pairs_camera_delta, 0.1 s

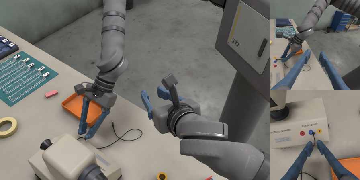R -162 141 858, -37 90 24, -79 -44 42, 14. L 50 13 696, -30 -31 90, 94 -24 23, 30. Camera 781, -1 -70 -71

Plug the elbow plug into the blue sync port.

R: position x=+10 y=+10 z=+21 rotation rx=-4.5 ry=-1.4 rz=+2.1 | L: position x=+0 y=+0 z=+0
